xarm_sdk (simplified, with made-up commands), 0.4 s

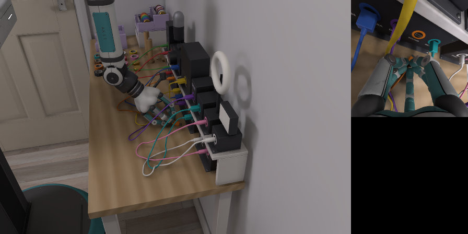R 627 -44 29, 66 -20 -72, -49 -84 -21, 12, tips 0 -15 144, 12 -4 144, 8 11 144, -7 11 144, -13 -6 144. Base. Camera 469 -896 682, 16 78 -60, 97 -22 -2
arm.set_servo_cartesian([627.4, -43.5, 28.6, -163.5, -41.2, -41.3])
arm.set_gripper_position(65)
arm.move_thumb(0.0, -15.2, 144.5)
arm.move_index(12.2, -4.0, 143.7)
arm.move_middle(8.2, 10.9, 144.2)
arm.move_ring(-7.1, 11.3, 144.3)
arm.move_little(-12.6, -5.5, 144.1)
base.move(0.0, 0.0, 0.0)

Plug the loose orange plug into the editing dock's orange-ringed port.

arm.set_servo_cartesian([628.2, -43.2, 44.4, -163.6, -41.2, -41.3])
arm.set_gripper_position(46)
arm.move_thumb(0.0, -13.4, 144.7)
arm.move_index(11.8, -4.0, 143.9)
arm.move_middle(7.2, 9.1, 143.4)
arm.move_ring(-6.3, 8.4, 143.3)
arm.move_little(-10.8, -3.4, 144.1)
base.move(0.1, 0.0, 0.0)
